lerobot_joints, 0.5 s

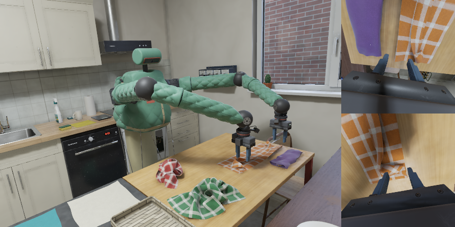R joints 102 14 -120 77 -71 67 -31, 895 20 198, -3 0 -100, 100 -6 -3, 50. L joints 96 45 -111 78 99 -75 -61, 916 376 197, -2 0 -100, -100 6 2, 51. Torso joints 694. Base. Camera 1498 -898 707, -77 60 -23, 63 78 -8
{"right_j1.pos": 101.5, "right_j2.pos": 14.3, "right_j3.pos": -120.1, "right_j4.pos": 76.7, "right_j5.pos": -70.7, "right_j6.pos": 67.2, "right_j7.pos": -31.5, "right_grip.pos": 46, "left_j1.pos": 96.4, "left_j2.pos": 44.6, "left_j3.pos": -111.5, "left_j4.pos": 78.4, "left_j5.pos": 98.5, "left_j6.pos": -75.1, "left_j7.pos": -61.5, "left_grip.pos": 46, "t1.pos": 694.0, "forward.pos": 0.0, "left.pos": 0.0, "turn_left.pos": 0.0}

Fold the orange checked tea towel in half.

{"right_j1.pos": 99.0, "right_j2.pos": 10.0, "right_j3.pos": -119.2, "right_j4.pos": 70.4, "right_j5.pos": -67.9, "right_j6.pos": 69.5, "right_j7.pos": -34.7, "right_grip.pos": 42, "left_j1.pos": 95.0, "left_j2.pos": 43.1, "left_j3.pos": -111.5, "left_j4.pos": 76.4, "left_j5.pos": 99.7, "left_j6.pos": -76.2, "left_j7.pos": -61.1, "left_grip.pos": 44, "t1.pos": 692.6, "forward.pos": 0.1, "left.pos": -0.1, "turn_left.pos": 0.0}
